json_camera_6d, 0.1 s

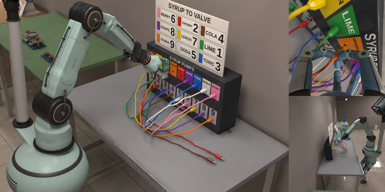R 108 -116 1897, 64 38 67, 75 -13 -65, 10, tips 0 -15 133, 8 5 128, -12 9 133. Base. Camera 1101, 0 -85 -52
{"arm": {"position": [0.108, -0.116, 1.897], "rotation": [0.162, -0.916, 0.367, 0.749, -0.129, -0.650], "gripper": 0.010, "thumb": [0.000, -0.015, 0.133], "index": [0.008, 0.005, 0.128], "middle": [-0.012, 0.009, 0.133]}, "base": [0.000, 0.000, 0.000]}

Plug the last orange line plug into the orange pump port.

{"arm": {"position": [0.109, -0.116, 1.897], "rotation": [0.168, -0.913, 0.371, 0.748, -0.127, -0.651], "gripper": 0.000, "thumb": [0.000, -0.008, 0.128], "index": [0.004, 0.003, 0.127], "middle": [-0.002, 0.001, 0.126]}, "base": [0.000, 0.000, 0.000]}
